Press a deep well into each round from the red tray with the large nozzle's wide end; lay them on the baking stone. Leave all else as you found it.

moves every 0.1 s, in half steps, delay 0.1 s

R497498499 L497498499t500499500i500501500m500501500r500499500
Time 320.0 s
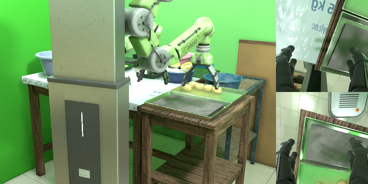C517 R573603605500600500406500534126t518426647i518574647m482574647r482426647e516566560 L521613662500600500594500466126t518574647i518426647m482426647r482574647e459566619

R506496503500494500500t500506500i500494500m500494500r500506500 L493496504500492500500t500494500i500506500m500506500r500494500
R517492511502484499500t500512500i500489500m500489500r500511500 L488490511500480500500t500488500i500512500m500512500r500488500
R534486520504468500500t500511500i500489500m500489500r500511500e525476520 L480484525499464498500t500495501i500506502m500506502r500493502e500500504
R551482531506452499500t500509499i500490499m500490499r500510499 L471476539499446498500t500486503i500521504m500521504r500479504
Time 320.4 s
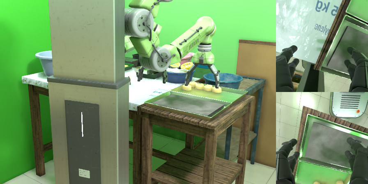C517 R577602608500600501402499522111t518437647i518564647m482564647r482436647e519564563 L519612665500600500598500480113t518565647i518435647m482435647r482564647e459566620

R564478538508442498500t500499501i500496501m500496501r500504501 L463470545496434497500t500500499i500502499m500502499r500498499
R571476541511436499500t500510502i500481502m500481502r500519502 L461468549496428497500i500499498m500499498r500501498
R575472541511436499500t500498500i500499500m500499500r500501500 L460466552497426499500t500503498i500493497m500493497r500507497
R581470542509436500500t500501499 L459466550497424499500t500492501i500512501m500512501r500488501
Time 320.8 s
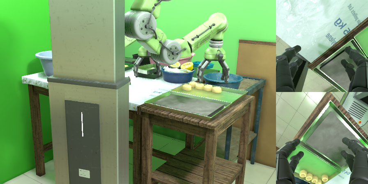C517 R594597618497600507404499472095t518442648i518552648m482552648r482448648e532559571 L511604677503600498592498538108t518563647i518438647m482438647r482561647e457565625

R580470541510438501500t500500499i500500499m500500499r500500499 L459466550497424499500t500479502i500530501m500530501r500470501
R573472537508442502500t500502499i500504499m500504499r500496499 L457466551497426499500t500501499i500498499m500498499r500503499
R558478530507452501500 L459468550497426499500t500508499r500513498
R541484521506466499500 L458468548497424499500
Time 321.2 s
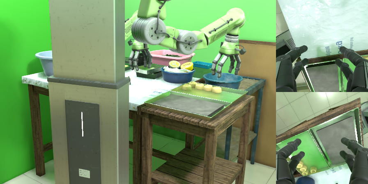C517 R607592625491599509420499440098t518443647i518556647m482556647r482444647e549550580 L503598687505600498563498578095t518558647i518446648m482446648r482554648e455563631

R521490509504480498500 L458470544497424499500
R505492502 L460470540497426499500
R497496499 L458470539499426498500
Re500486500 L450466541499426498500i500499500m500499500e480454513
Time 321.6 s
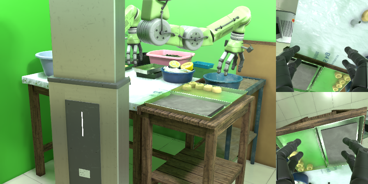C517 R610591626491599510426500433100t518442646i518558647m482558647r482442647e551548582 L495592696507600500511499599107t518562647i518439646m482439646r482562647e452560636

L444464543499426498500
L441464542501426497500
L440466540503426496500
L441468535502424499500
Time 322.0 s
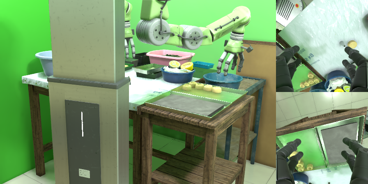C517 R610591626491599510426500433100t518442646i518558647m482558647r482442647e551548582 L483585706508600504457500590108t518562647i518438646m482438646r482562647e447554640

L442468532502424499500
L441468530502426499500
L441468530502426499500
L441468530502424499500
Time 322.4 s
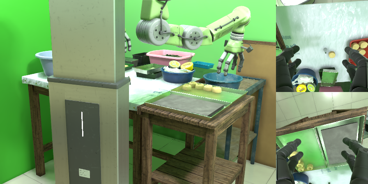C517 R610591626491599510426500433100t518442646i518558647m482558647r482442647e551548582 L471578713506599509416500554108t518562647i518438646m482438646r482562647e444551643

L442466532504424500500
L442468532504426500500
L446470530503428501500
L447470529503432501500
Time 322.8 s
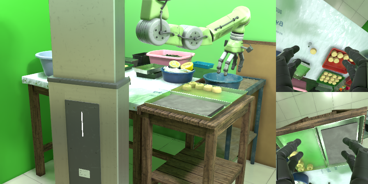C517 R610591626491599510426500433100t518442646i518558647m482558647r482442647e551548582 L459571720500599513400500500108t518562647i518438646m482438646r482562647e441546647

L457476521502444499500
L469482515502460499500
L483490507503478501500
R499498498 L492494502
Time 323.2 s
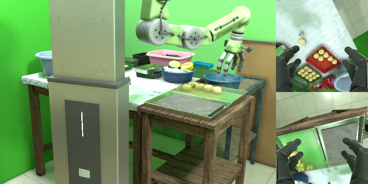C517 R610591626491599510426500433100t518442646i518558647m482558647r482442647e551548581 L452568724496599513405500470108t518562647i518438646m482438646r482562647e439542649

L496498497500500500500
hold
hold
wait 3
R496498497 L498498496
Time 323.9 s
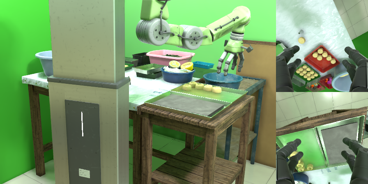C517 R610591626491599510426500433100t518442646i518558647m482558647r482442647e551548582 L452568724496599513405500470108t518562647i518438646m482438646r482562647e439542649

hold
L496498497
hold
hold
B500501499
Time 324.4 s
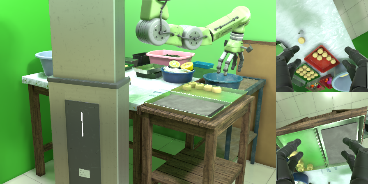C517 R610591626491599510426500433100t518442646i518558647m482558647r482442647e551548581 L452568724496599513405500470108t518562647i518438646m482438646r482562647e439542649

B502507492
B504519480
R496496500 B507532465
B510543454
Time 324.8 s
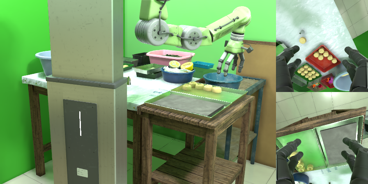C517 R609592623491599511423500436100t518442646i518558647m482558647r482442647e546548581 L455567726496599514404500473108t518562647i518438646m482438646r482562647e437542655

B513551445
B514557438
B515560433
B516561433
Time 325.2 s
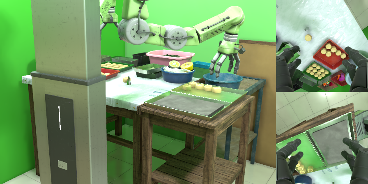C517 R597591612493599512414500450100t518442646i518558647m482558647r482442647e528548581 L463568741499599514400500490108t518562647i518438646m482438646r482562647e435542673

B516558436
B514553442
B511545450
B508536460
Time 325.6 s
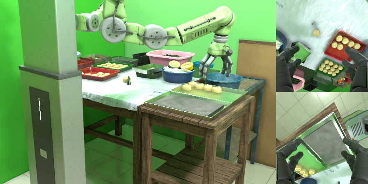C517 R585591602496599513406500467100t518442646i518558647m482558647r482442647e512548583 L476568753501599513400500509108t518562647i518438646m482438646r482562647e436542691

B505524473
B502511488
hold
hold
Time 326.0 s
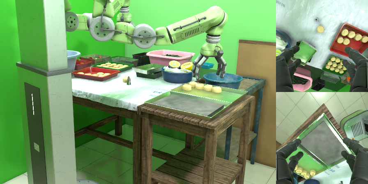C517 R579591599497599513404500473100t518442646i518558647m482558647r482442647e507548585 L481568757502599513401500515108t518562647i518438646m482438646r482562647e437542695

hold
hold
hold
Rt500503500i500499500m500499500r500501500 L488512507500510500500t500498500i500502500m500502500r500498500
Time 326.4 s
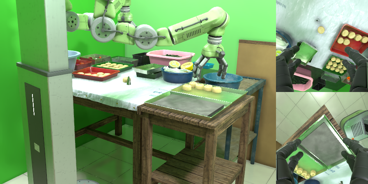C517 R580591598496599513404500473100t518442646i518558647m482558647r482442647e507548584 L482567756502599514401500515108t518562647i518438646m482438646r482562647e437542695

Rt500509500i500493500m500493500r500507500 L482522508498524501500t500492500i500508500m500508500r500493500e489510501
Rt500513500i500488500m500488500r500512500e503500501 L473538513497542504500t500488500i500512500m500512500r500488500e479510500
Rt500510500i500488500m500488500r500512500 L467552518497556504500i500512500m500512500r500488500e476518502
Ri500488500m500488500r500512500 L461562521499564503500t500494499i500512500m500512500r500488500e474528503
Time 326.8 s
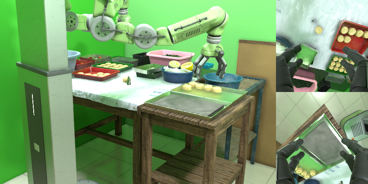C517 R580591599496599513404500473081t518453647i518550647m482550647r482450647e507548585 L477574759503599512407499537090t518553647i518447646m482447646r482554647e433545695

Rt500502500i500495500m500495500r500505500 L457566526500566504500t500496499i500512500m500512500r500488500e475526505
Rt500503500i500495500m500495500r500505500 L457566526498568505500t500496500i500512500m500512500r500488500
Rt500505500i500496500m500496500r500504500 L456566524498568505500t500494500i500512500m500512500r500488500
Rt500504500i500486499m500486499r500514499 L456564524497568504500t500492500i500512500m500512500r500488500
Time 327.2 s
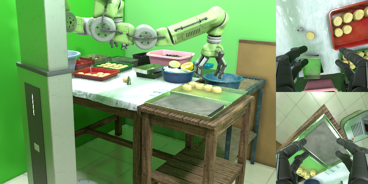C517 R580591599496599513404500473067t518458647i518541647m482541647r482459647e507548585 L468590765505600507441497581068t518546647i518462646m482462646r482538647e428549696

Rt500501500i500498500m500498500r500502500 L458566523497568504500t500491500i500505500m500505500r500495500
Rt500506499i500494499m500494499r500506499 L459564525500566504500t500489500i500505500m500505500r500495500
Rt500501500i500505500m500505500r500495500 L459564525500566504500t500488500i500503500m500503500r500496500
L459564525500568504500t500494499i500511498m500511498r500489498
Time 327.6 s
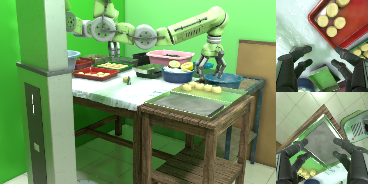C517 R580591599496599513404500473057t518462646i518535646m482535646r482465646e507548585 L461603770504600503482497598050t518535647i518469647m482469647r482531647e424552699

L458564523500568504500t500499500i500502500m500502500r500498500
L460560522500564504500t500498500i500502500m500502500r500498500
L463556520499558503500t500488498i500513497m500513497r500487497
L474542514499546503500t500499500i500498500m500498500r500502500
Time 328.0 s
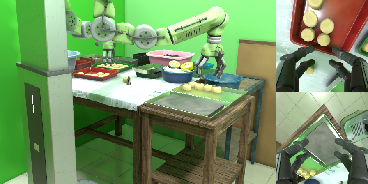C517 R580591599496599513404500473062t518461646i518539646m482539646r482461646e507548585 L452616775502600500530499595040t518530646i518474646m482474646r482526646e422552703

L482526510501530502500t500501501i500496501m500496501
L491512505501514502500r500509502
hold
hold
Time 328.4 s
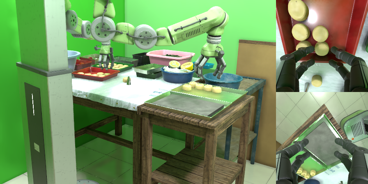C517 R580591599496599513404500473062t518461646i518539646m482539646r482461646e507548585 L449622777500600499548501588040t518529647i518473647m482473647r482528646e422552705

hold
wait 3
L499498498
R500498496
hold
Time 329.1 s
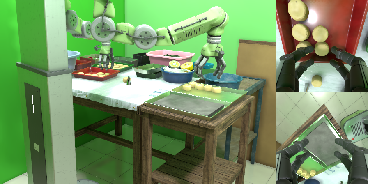C517 R580591598496599513404500473062t518461647i518539646m482539646r482461646e507548584 L449622777500600499548500588040t518529647i518472647m482472647r482528647e422552705

R499500498 L499498498
hold
L500504500498500501500t500503500i500496500m500496500r500503500
L500514500495500503500
